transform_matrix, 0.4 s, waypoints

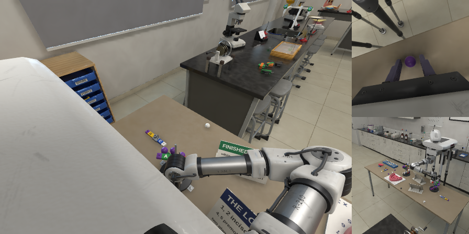R 326 229 15, -35 3 -94, 10 100 -1, 47. Base. Head 44 43. Camera 230 57 660, 53 51 -68, 69 -72 0
matrix: -0.934 0.096 -0.345 0.326 0.092 0.995 0.028 0.229 0.346 -0.005 -0.938 0.015; gripper: 0.047
base: 0.000 0.000 0.000
head: 0.765 0.750

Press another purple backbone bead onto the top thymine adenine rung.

matrix: -0.934 0.096 -0.344 0.326 0.091 0.995 0.032 0.229 0.346 -0.001 -0.938 0.014; gripper: 0.007
